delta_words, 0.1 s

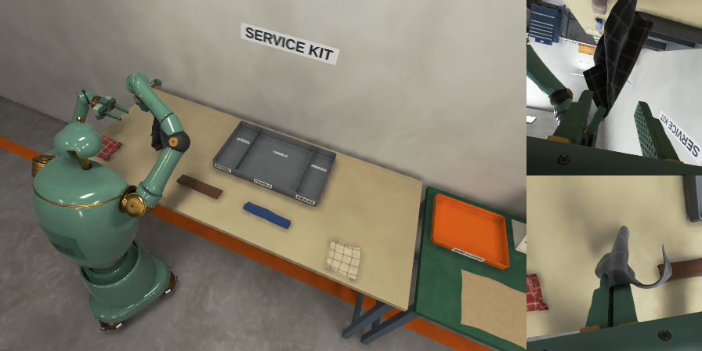R -436 953 1093, 10 97 24, 94 -1 -35, 2. L -637 1039 1174, 92 18 -35, 36 0 93, 48. Base. Camera 1287, 5 78 62, 100 -7 0

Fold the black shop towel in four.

R right 0 tipaway 0 close 1 L right 1 down 1 tipaway 0
